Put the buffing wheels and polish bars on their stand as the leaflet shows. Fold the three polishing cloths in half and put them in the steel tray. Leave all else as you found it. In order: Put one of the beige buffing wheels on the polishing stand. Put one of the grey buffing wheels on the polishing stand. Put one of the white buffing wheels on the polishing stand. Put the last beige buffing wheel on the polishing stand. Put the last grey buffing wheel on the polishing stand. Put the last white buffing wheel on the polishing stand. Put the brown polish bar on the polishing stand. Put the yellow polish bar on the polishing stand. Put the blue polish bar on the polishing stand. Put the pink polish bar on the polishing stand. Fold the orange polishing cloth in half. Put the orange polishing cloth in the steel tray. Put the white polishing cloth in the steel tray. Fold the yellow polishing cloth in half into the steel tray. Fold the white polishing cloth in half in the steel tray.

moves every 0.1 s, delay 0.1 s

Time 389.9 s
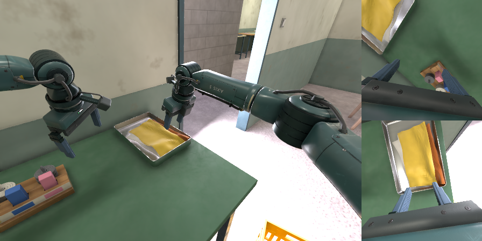C532 R489586381475594523571501571054e555541316 L430573341491597521481519404109e385516270 E494531

R490500501501502499500 L486497462494484496500
R490500501501502499497 L487497462494484496500
R489499501501502499500 L487498462494485496500
R489499501501502499496 L487497462494485495500
R489499501501501499500 L487497462494485495500
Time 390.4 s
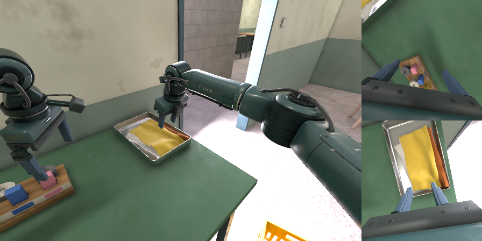C532 R483585382478594526573499568044e549540316 L423571321494599509511510401109e376518257 E494531

R490499501501501499500 L488497464494485496500
R491499500501501499500 L490498470495488497500
R494499500501501499500 L493498478496491498500
R497500500 L497499489
hold
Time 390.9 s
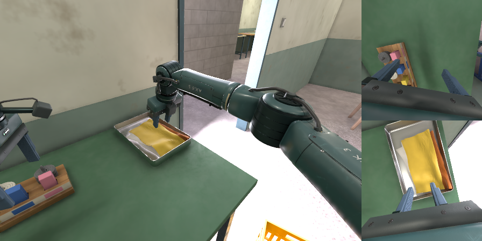C532 R479585382480594528574496567043e544539315 L417570305500600500533500405109e370523246 E494531

L500500500500500500500
hold
hold
R501500501500501500500
R502500501
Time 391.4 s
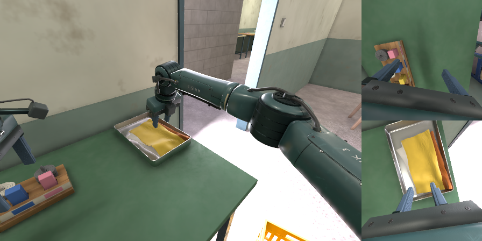C532 R479585382480594528575496567043e544539315 L417570305500600500533500406109e370523246 E494531

R503500500 B500500502
R504500500 B500500503
R505500501500501500500 B500500504
R505500501 B500500505
R507500500500501500500 B500500506
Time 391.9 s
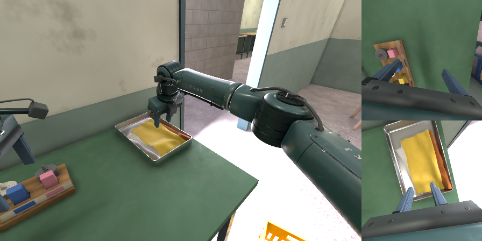C532 R481585383480594528576496565043e546539316 L417570305500600500533500406109e370523246 E494531

R508500500500501500500 B500500507
R510500501500502500500 B500500508
R509500501500502500500 B500501508
R511500501500502500500 B500501509
R512500501500502500500 B500501510
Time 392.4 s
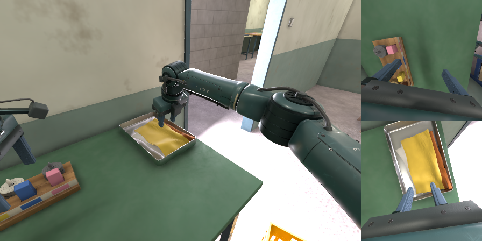C532 R485585383481594529577496563043e550539316 L417570305500600500533500406109e370523246 E494531

R513500501500502500500 B500500511
R514500501500502500500 B500500512
R515500501500503500500 B500500513
R516500501500503500500 B500501513
R517500500500503500500 B500501514
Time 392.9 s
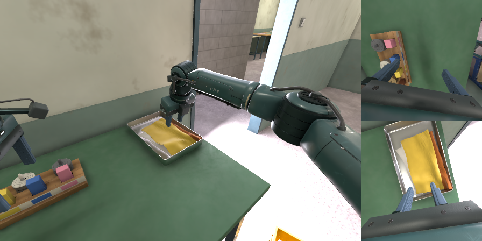C532 R492585383482594529580496560043e557539316 L417570305500600500533500406109e370523246 E494531

R518500500500503500500 B500501515
R519500500500503500500 B500500516
R519500500500503500500 B501500516
R520500500500503500500 B501501517
R521500500499504500500 B500501517
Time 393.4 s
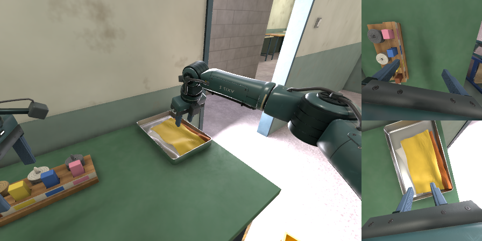C532 R502585384484594531583496555043e566539316 L417570305500600500533500406109e370523245 E494531

R521500499499504500500 B500501518
R523499498500504500500 B500501519
R523500498500504500500 B500501520
R524501498500504500500 B500501520
R525500497500504500500 B500501521
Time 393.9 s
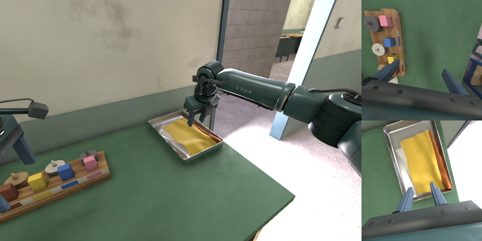C532 R514585383486594531587497549043e576539314 L417570305500600500533500406109e370523245 E494531

R526500497500504500500 B500501521
R525500497500504500500 B500500522
R526500496500504500500 B500500522
R527501495500505500500 B500501523
R527500495500505500500 B500502523
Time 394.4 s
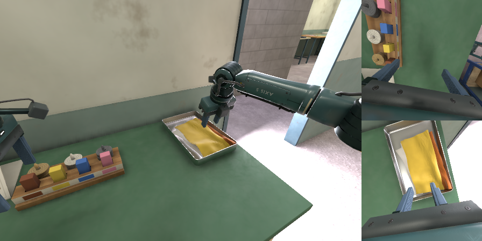C532 R528585381488594533591496542043e587540310 L417570305500600500533500406109e370523245 E494531

R526500494500505500500 B500501524
R527500494500505500500 B500501524
R529500493499505500500 B501501524
R529500493499505500500 B501501524
R528500492500505500500 B500501525
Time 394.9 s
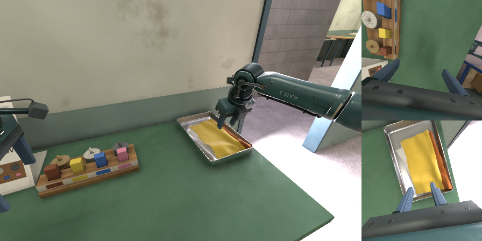C532 R542585378492594533594497534043e597540305 L417570305500600500533500406109e370523245 E494531

R529501491500505500500 B500501526
R529500490500505500500 B500501525
R529500490500505500500 B500501525
R529500489500505500500 B500501526
R529500489500505500500 B500501526
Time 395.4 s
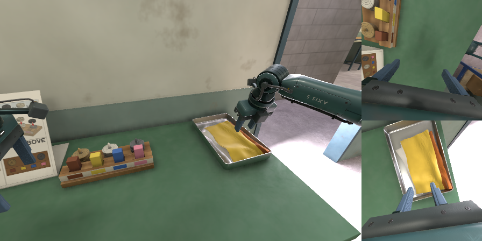C532 R558585373494594534597497525043e608541297 L417570305500600500533500406109e370523245 E494531

R528501489500505500500 B500501526
R528501488499505500500 B500501526
R528500487499505500500 B500501526
R527500487500505500500e515497481 B500501526
R528500486500506500500 B501501526
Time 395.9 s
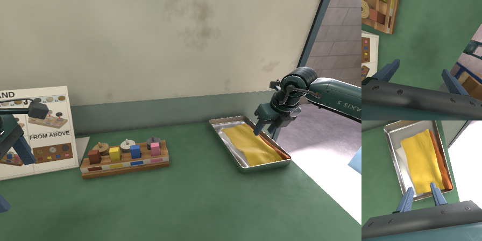C532 R573585367498594534599497516043e617541287 L417570305500600500533500406109e370523245 E494531

R528500485500506500500 B501501526
R527500485500505500500 B500501526
R526500485500505500500 B500501526
R526500484500505500500 B500501526
R526501484500505500500 B500501526
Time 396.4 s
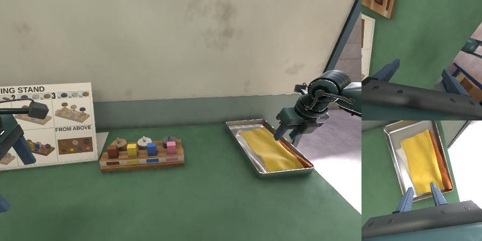C532 R587585360501594535600497506043e624541276 L417570305500600500533500406109e370523245 E494531

R525500484500505500500 B500501525
R524500483499505500500 B500501525
R524501483499505500500 B500501524
R523501483500505500500 B500501524
R523500482500505500500 B501501524
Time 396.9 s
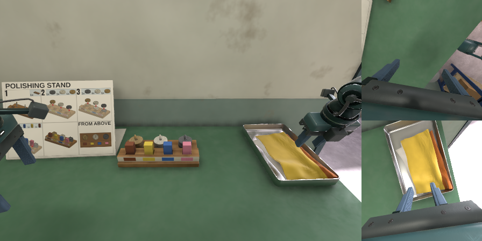C532 R600585351504594534600497497043e629542264 L417570305500600500533500406109e370523245 E494531

R522500482500505500500 B501501524
R521500483500505500500 B500501523
R520500483500504500500 B500501523
R519500482500504500500 B500501522
R519500482500505500500 B500501522
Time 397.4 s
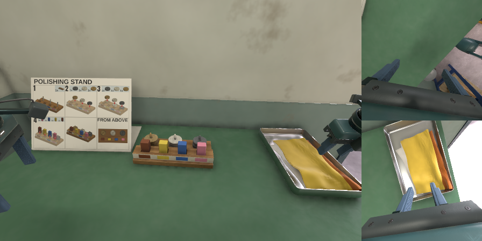C532 R612585342507594534599497488043e632543253 L417570305500600500533500406109e370523245 E494531

R518500483499505500500 B500501521
R518500483499504500500 B500501521
R517501483500504500500 B500501520
R517500483500504500500 B500501520
R515500483500504500500 B500501519
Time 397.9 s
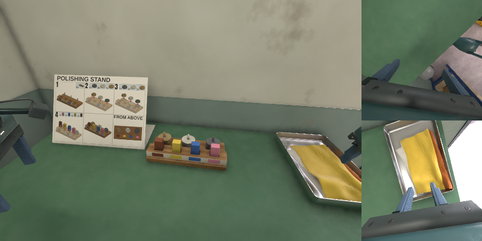C532 R621585333510594533598497480043e634543242 L417570305500600500533500406109e370523245 E494531

R514500484500503500500 B500501519
R514500484500503500500 B500501518
R514500485500504500500e499505485 Le500500500 B500501517
R513501485500504500500 Le501496499 B500501516
R511500486500503500500 B501500516
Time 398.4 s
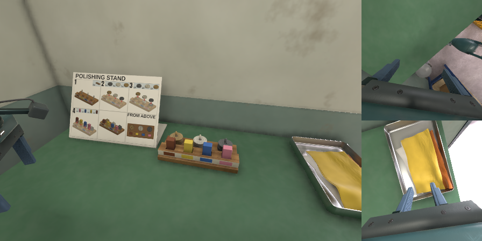C532 R629585325512594532596497474043e633545233 L417570305500600500533500406109e370522245 E494531

R511500486499503500500 B501500515
R510500487 B500500514
R510501487500502500500 B500501513
R509500488500503500500 B500501513
R508500489500503500500 B500501512
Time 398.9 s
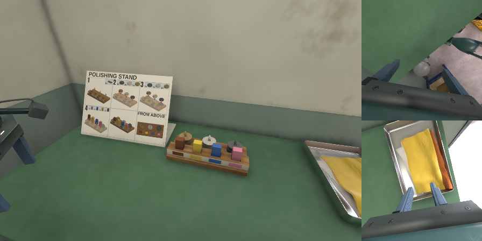C532 R635585317514594531595497469043e633545226 L417570305500600500533500406109e370522245 E494531

R507500490500502500500 B500500511
R507500490500502500500 B500500510
R507500491500502500500 B500500510
R506500492500502500500 B500501509
R505500492 B500501508
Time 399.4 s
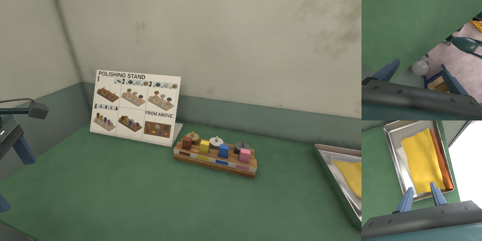C532 R638585312515594531594497465043e632545221 L417570305500600500533500406109e370522246 E494531

R504500493500501500500 B500500507
R504500495500501500500 B500500506
R504500496500501500500 B500500505
R503500496500501500500 B500500504
R502500496 B500500503
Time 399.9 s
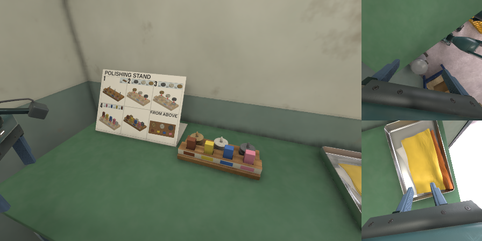C532 R641585309515594531593497463043e631545218 L417570305500600500533500406109e370522246 E494531

hold
R501500499 B500500501
hold
R500500499500501500500
hold
R500500500
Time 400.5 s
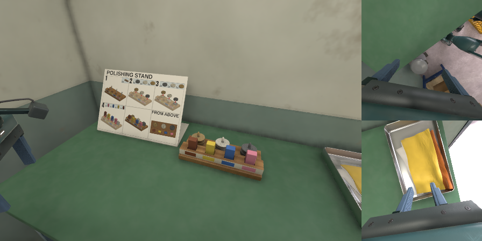C532 R641585308516594530593497462043e631545217 L417570305500600500533500406109e370522246 E494531

hold
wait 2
R499501504499503501500
R499503509499507502500
R498505515498512502500
R497507518497515503500
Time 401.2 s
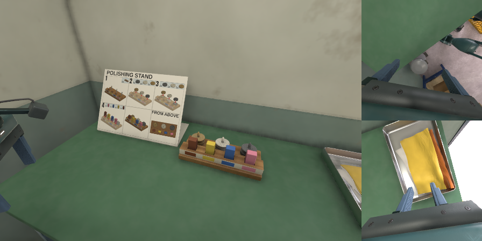C532 R641586311516595528590498456043e632545222 L417570305500600500533500406109e370522246 E494531

R496507520497516504500
R497507521497516504500
R497507521497516504500
R497508521497516504500
R496507520497516504500
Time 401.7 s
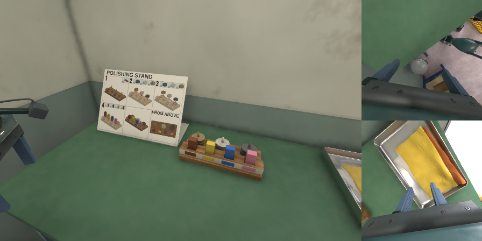C532 R639590321516597518573501432043e634543238 L417570305500600500533500406109e370522246 E494531

R496507520497516504500
R497507520497516503500
R497508520497516503500
R499509520497516504500
R500510520498516504500
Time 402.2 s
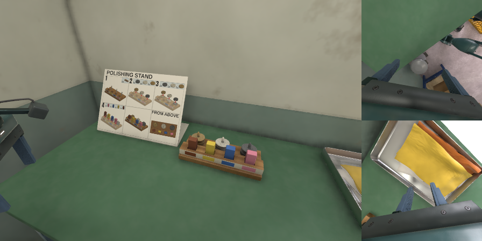C532 R637594332513599508550500414043e632543254 L417570305500600500533500406109e370522246 E494531

R502511520499516504500
R502512520500516504500
R503512520499516504500
R503512520499516504500
R503513521499516504500
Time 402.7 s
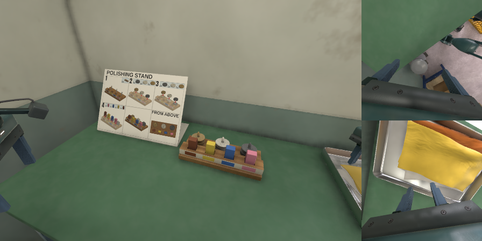C532 R638600343506600502522500403043e628545268 L417570305500600500533500406109e370522246 E494531

R502512520500516504500
R502510516500513503500
R502507511500509502500e493498515
R500503506500504501500e496496508
Re498500503
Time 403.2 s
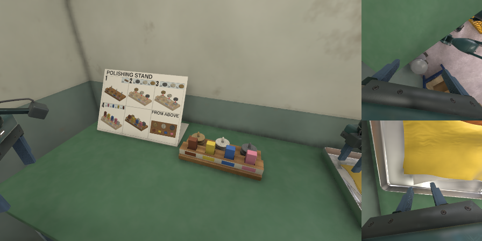C532 R639605351500600500499500400043e623545278 L417570305500600500533500406109e370522246 E494531

R500500500
hold
hold
hold
hold
hold
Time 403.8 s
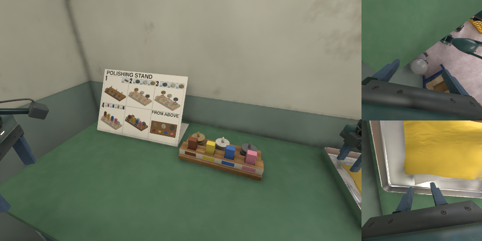C532 R639606351500600500499500400043e623546278 L417570305500600500533500406109e370522246 E494531

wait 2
R500501501500501500497
R500503501
R499505500500502500500
R500506499
R500506499500501500500
R500506500500501500500
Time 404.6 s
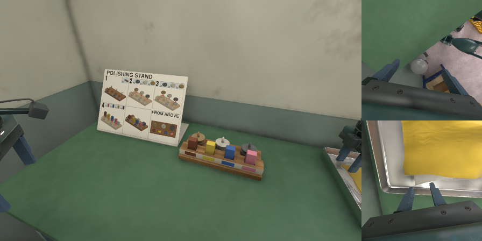C532 R639608351500600500497500400040e623547278 L417570305500600500533500406109e370522246 E494531

R500506501500502500500
R500506501
R500506500500501500500
R500506499500502500500
R500506500
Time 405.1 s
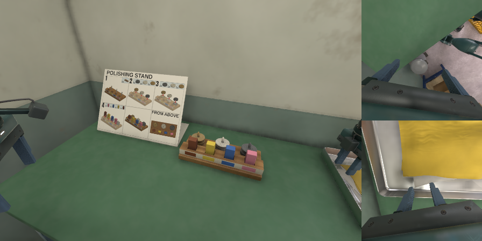C532 R639611351500600500494500400040e623548278 L417570305500600500533500406109e370522246 E494531

R500506500500501500497
R500506500500501500500
R500506500500502500500
R500506500
R500505500500501500500
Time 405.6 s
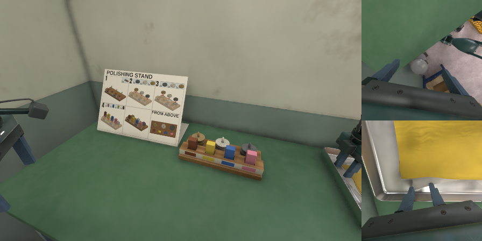C532 R639614351500600500491500400037e622549279 L417570305500600500533500406109e370522246 E494531

hold
hold
R499500501
hold
R500501500
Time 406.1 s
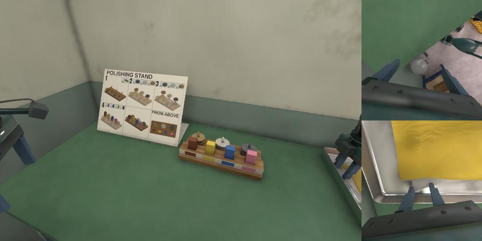C532 R639615351500600500491500400037e622549279 L417570305500600500533500406109e370522246 E494531

R500503497
R500505496
R500506497
R500505499500500500497
R500505499
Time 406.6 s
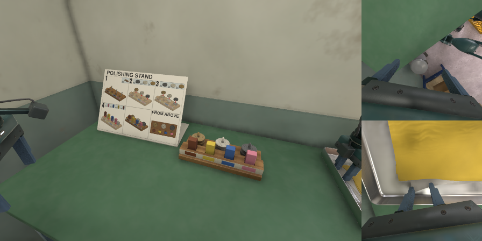C532 R639617351500600500491500400035e623549278 L417570305500600500533500406109e371522246 E494531

hold
hold
hold
R500504499
R500504499500500500497
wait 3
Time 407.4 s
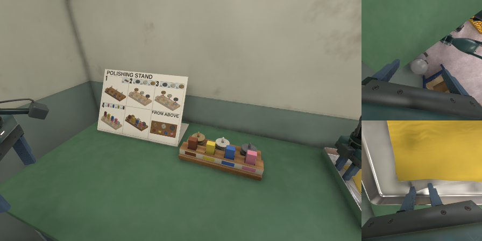C532 R639617350500600500491500400032e623549278 L417570305500600500533500406109e371522246 E494531

R500504500500500500496
hold
hold
hold
R500504500500500500495
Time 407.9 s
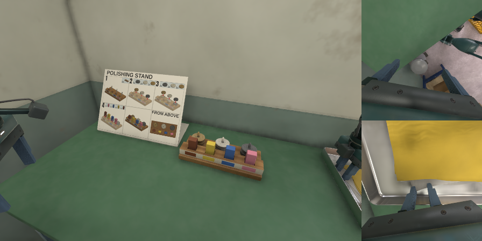C532 R639617350501600500490500400028e623549278 L417570305500600500533500406109e371522246 E494531

hold
hold
hold
R501504501500500501495
hold
R500504500
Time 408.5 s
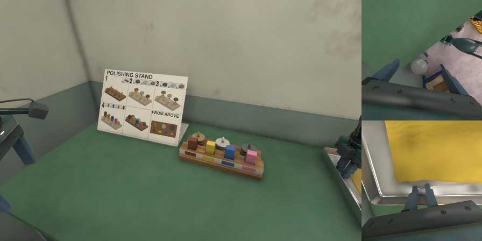C532 R639617350500600500490500400019e623549278 L417570305500600500533500406109e371522246 E494531

hold
R500504500500500500495
hold
hold
hold
R500504500500499500493
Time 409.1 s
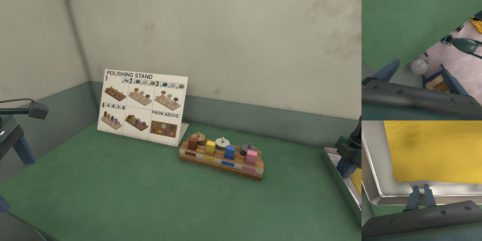C532 R639617350500600500490500400014e623549278 L417570305500600500533500406109e371522246 E494531

R500504500500499500493
hold
R500504500500500500495
hold
hold
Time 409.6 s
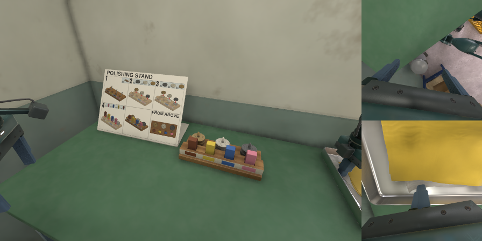C532 R639617350501600500491500400000e623549278 L417570305500600500533500406109e371522246 E494531

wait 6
R501504501
R502504502
R503504503
R503503504
R503503505
R503503505
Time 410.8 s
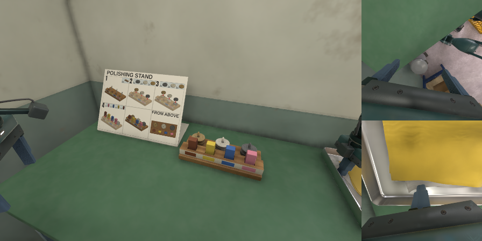C532 R640617352501600500491500400000e622550280 L417570305500600500533500406109e371522246 E494531

R503503504
R504503504
R504503504
R504503504
R503503504
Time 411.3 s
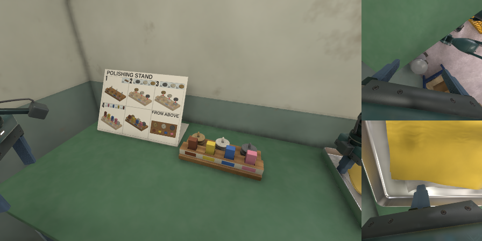C532 R641617354500600500491500400000e620550283 L417570305500600500533500406109e371522246 E494531

hold
hold
hold
R500496500500500500510
R500492500500500501523
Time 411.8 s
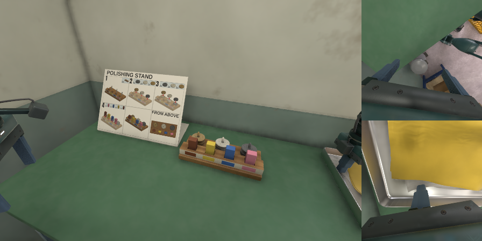C532 R642616354501600500491500400000e619550284 L417570305500600500533500406109e371522246 E494531

R499488498501502501500
R498488495501505500538
R497489493500507500500
R496492492500509500540
R495493492500509500537
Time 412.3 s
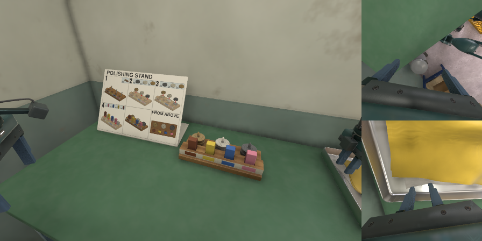C532 R641611352500600500483500401043e622548279 L417570305500600500533500406109e370522246 E494531

R496493492500509500540
R497494494500508501532
R497496496500505501500
R498498498500503500500
hold
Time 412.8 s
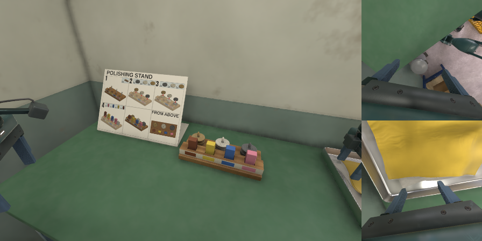C532 R639608349499600501470500405087e625547275 L417570305500600500533500406109e370522246 E494531

hold
E498500
E481500
E452500
E418500
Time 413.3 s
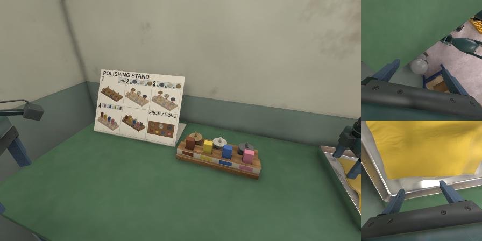C532 R630608358500600501476500403088e621547283 L412570299500600500539500408109e369522237 E490531

E394500
E388500
E404500
E437500
hold
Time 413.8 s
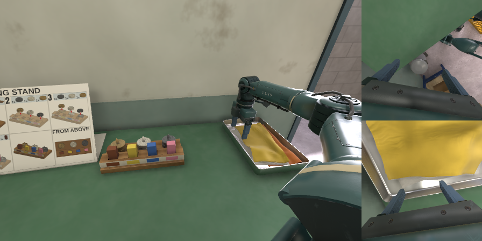C532 R550608405500600500526500403088e578547335 L388570247500600500579500439109e381522173 E461531

hold
hold
hold
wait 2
R501502500
R501505500
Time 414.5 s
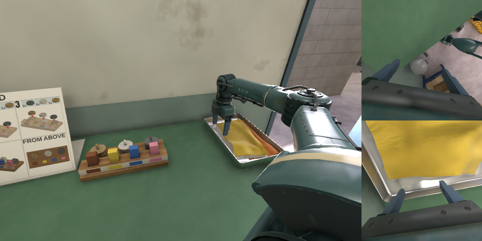C532 R543608407500600500530500405088e574547339 L388570243500600500582500442109e384522168 E459531

R502509500
R501512500
R502512500
R502511500499499499500
R502510500
